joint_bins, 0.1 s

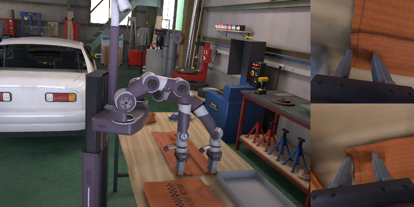R joints -21 52 33 92 7 2 -8, 375 -68 845, 0 1 -100, -36 93 1, 44. L joints -20 97 -18 56 0 44 42, 563 3 843, 0 0 -100, -37 93 0, 44. Torso joints 840. Base. Camera 392 -1583 1654, -12 96 -27, 99 14 7

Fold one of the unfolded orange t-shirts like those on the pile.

134 115 151 110 153 135 98 120 126 134 127 114 125 139 131 126 128 128 128 128
